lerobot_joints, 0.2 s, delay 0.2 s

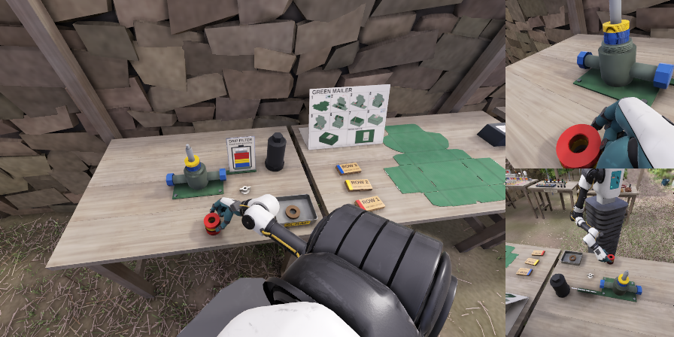R joints -17 21 110 44 -40 29, 404 -223 50, 21 67 -71, 95 -30 0, 35, tips 15 12 125, 15 80 126, 6 43 74, -10 40 66, -21 39 59. Torso joints 416. Head -45 47. Camera 48 -61 737, 47 -48 -74, -71 -70 0
{"j1.pos": -16.8, "j2.pos": 21.2, "j3.pos": 109.8, "j4.pos": 44.0, "j5.pos": -39.8, "j6.pos": 29.0, "grip.pos": 37, "thumb_x.pos": 15.1, "thumb_y.pos": 11.5, "thumb_z.pos": 124.6, "index_x.pos": 15.0, "index_y.pos": 80.0, "index_z.pos": 125.7, "middle_x.pos": 6.1, "middle_y.pos": 43.3, "middle_z.pos": 74.3, "ring_x.pos": -9.9, "ring_y.pos": 40.2, "ring_z.pos": 65.8, "little_x.pos": -21.0, "little_y.pos": 38.7, "little_z.pos": 59.4, "t1.pos": 415.5, "pan.pos": -45.3, "tilt.pos": 47.3}

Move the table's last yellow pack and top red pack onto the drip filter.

{"j1.pos": -16.8, "j2.pos": 21.8, "j3.pos": 110.6, "j4.pos": 44.1, "j5.pos": -40.5, "j6.pos": 30.3, "grip.pos": 19, "thumb_x.pos": 16.1, "thumb_y.pos": 30.6, "thumb_z.pos": 122.3, "index_x.pos": 16.9, "index_y.pos": 61.6, "index_z.pos": 122.8, "middle_x.pos": 6.1, "middle_y.pos": 43.4, "middle_z.pos": 69.6, "ring_x.pos": -9.8, "ring_y.pos": 40.2, "ring_z.pos": 61.1, "little_x.pos": -20.1, "little_y.pos": 39.0, "little_z.pos": 55.8, "t1.pos": 415.5, "pan.pos": -45.2, "tilt.pos": 47.3}
